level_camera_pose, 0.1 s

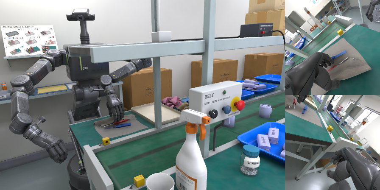R -392 487 764, 21 98 -4, 96 -21 -18, 26, tips 15 26 125, 21 67 125, 4 67 125, -13 68 121, -28 69 109. L -188 426 1058, 1 100 -1, -51 2 86, 59, tips 15 -10 124, 21 -84 125, 4 -84 125, -13 -84 121, -28 -86 109. Base. Camera 461, -1 27 96, 100 5 0
R402622441521598496596479482026t500500500i500500500m500500500r500500500l500500500 L453607514501600499449502586059t500500500i500500500m500500500r500500500l500500500 B500500500

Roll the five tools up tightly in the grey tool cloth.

L453603514501600499449502586059
